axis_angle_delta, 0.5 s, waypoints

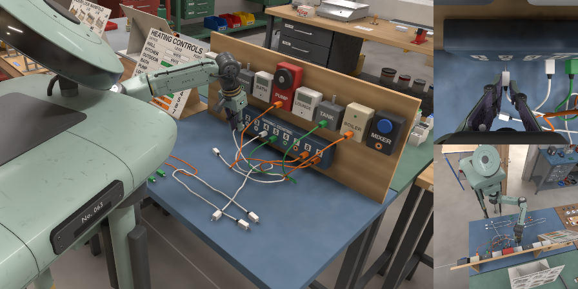R 821 -51 933, 29 -10 -95, -34 -94 0, 14. Base. Camera -258 -466 1558, 78 35 -52, 44 -90 5

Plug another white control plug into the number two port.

position: 1.4 -0.5 0.3; rotation: 0.10 -0.96 -0.26 0.1; gripper: 0.0
base: 0.0 0.0 0.0
